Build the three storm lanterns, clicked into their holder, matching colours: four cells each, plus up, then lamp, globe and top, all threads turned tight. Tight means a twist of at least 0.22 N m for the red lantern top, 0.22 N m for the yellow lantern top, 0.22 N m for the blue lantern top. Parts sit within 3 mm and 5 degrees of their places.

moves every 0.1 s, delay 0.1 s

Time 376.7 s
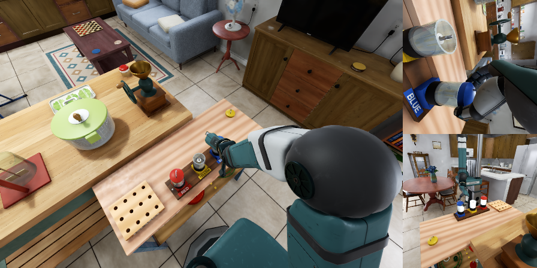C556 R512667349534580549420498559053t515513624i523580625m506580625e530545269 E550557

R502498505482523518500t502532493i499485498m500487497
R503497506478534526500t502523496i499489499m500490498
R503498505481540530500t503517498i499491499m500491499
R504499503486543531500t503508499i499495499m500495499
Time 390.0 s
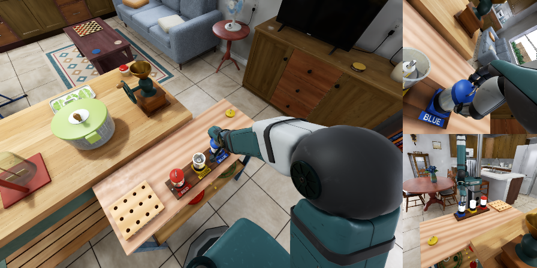C556 R510666349519597513449498586044t520516624i522578625m504573625e531544269 E550557

R505503502502498498500
hold
Rt506551477
hold
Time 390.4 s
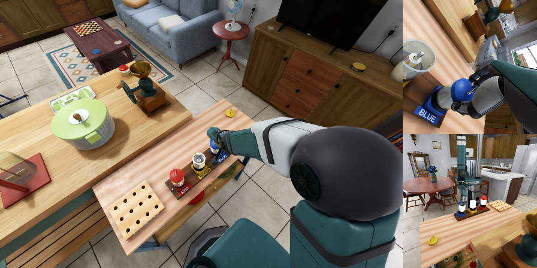C556 R510666349523596517442499581043t525517624i522578625m504572625e531544269 E550557

R506503502500503502500t505551477
R506503502499506504500
R506503503497511507500t504551477
R507502503496515510500
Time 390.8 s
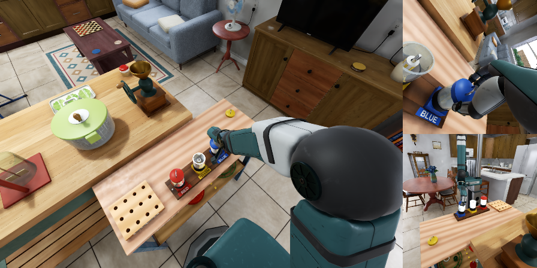C556 R510666349520597514446499584044t522517624i522578625m504572625e531544269 E550557

R508502504496517511500
R509502504496518511500t509551477
R509502503496519512500t511550478
R509502502497519512500
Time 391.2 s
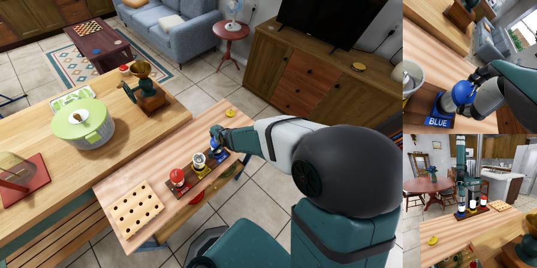C556 R510667349504600503470498595044t510517624i524577625m504575624e532544269 E550557

R510501502497519512500
R510501502498519512500
R510501501499519513500t524549479
R511501501499518512500t527548480i496472492
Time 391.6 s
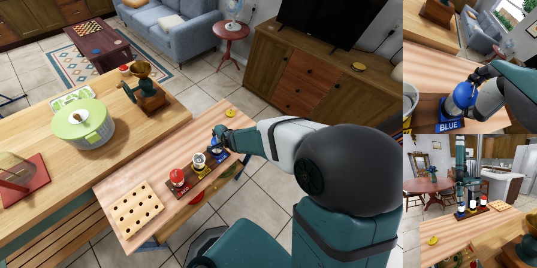C556 R510667349490599502491497600043t501519622i524576625m505576624e533544269 E550557

R510502501499515510500t530547481
R510502500499511507500
R510502500500507504500t533544484i494474492m499477493
Rt533541485i493475492m499478493
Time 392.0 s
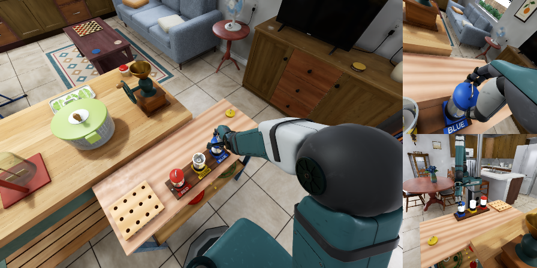C556 R510667349479598503506498600041t497520621i527575626m506577624e533544269 E550557

Rt533539487i493476493
R509502501t534538488i494477493m499479494
Rt523530494i496482496m499484496
R510502501499502500500t510510500i498494499m500494499
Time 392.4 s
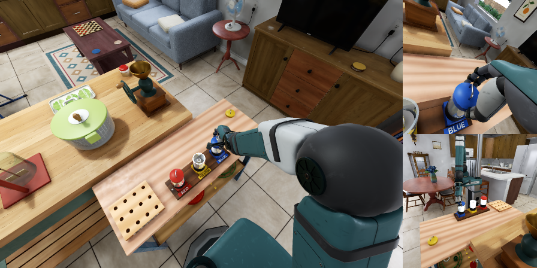C556 R510667349479598503506498600042t496520621i526576626m506577624e533544269 E550557

R510502501499500498500t500499500i500501500m500501500
Rt501497500i500504500m500503500
R506501500500501500500t501496500i500505500m500505500
R504500500t511487502i498511500m500512501
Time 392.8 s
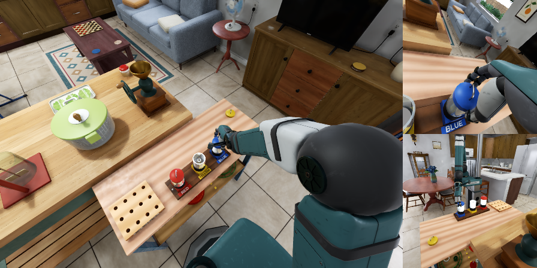C556 R512667349481598502505498600047t495517621i526579626m506579625e534544270 E550557

Rt516489503m501513501
Rt514495502i498503499m501506500
R501498500t509501502i499497500m501497500
R500494500t504503501m500493500
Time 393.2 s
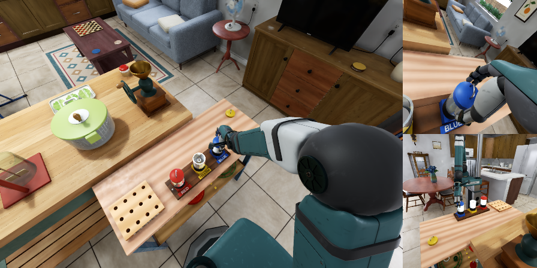C556 R512667349481598503505498600067t511507624i524586625m506591625e534544270 E550557

R500491500t503502500
R500489500500497498500
R499489500500493495500t501501500
R498492500501488491500
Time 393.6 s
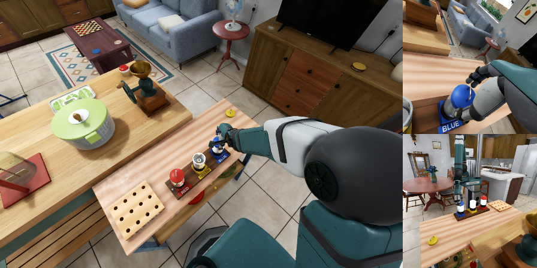C556 R512663349483599502502498600060t515510624i524584626m506584625e535543267 E550557

R498495500502484489500
R498496500502486490500
R499497500502490493500t500506500i500495500m500494500
R499498500501495496500t501505500i500498500m500497500
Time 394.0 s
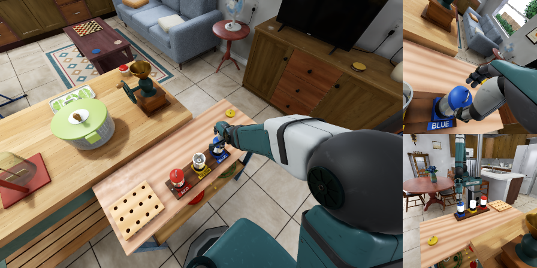C556 R512661349497600503482497598059t515510624i524584626m506584625e534541265 E550557

R499500500t502524496i499489498m500488497
R500501500500500500500t500504500i500495500m500495500
Rt500501500i500495500m500496500
Rt500509499i500494500m500495500
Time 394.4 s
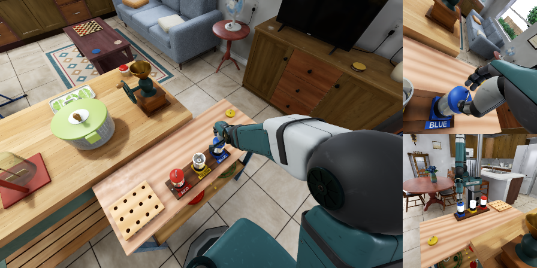C556 R512661350499600503479497598037t516523623i524575625m506575625e534541265 E550557

Rt503531490i499484496m499485495
Rt500506499i500495499m500496499
Rt499485503i501505501m500505502
Rt498474505
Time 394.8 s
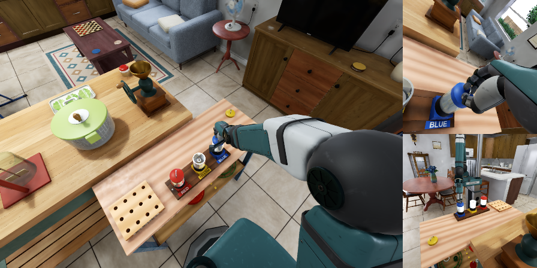C556 R512661349499600503479497598014t517537621i523566624m506567623e534541265 E550557

Rt499484502
Rt499495500
Rt500502500
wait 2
R500503500
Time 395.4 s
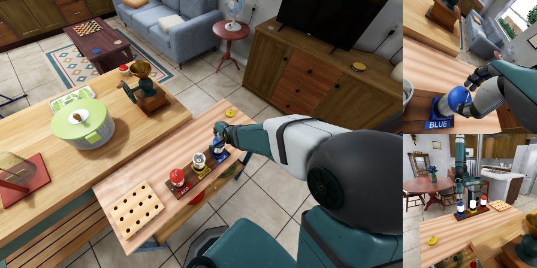C556 R512661350499600503479497598039t515519624i524573625m506573625e534541265 E550557

R500507500t500501500
R500510500
R500511499
R500515499
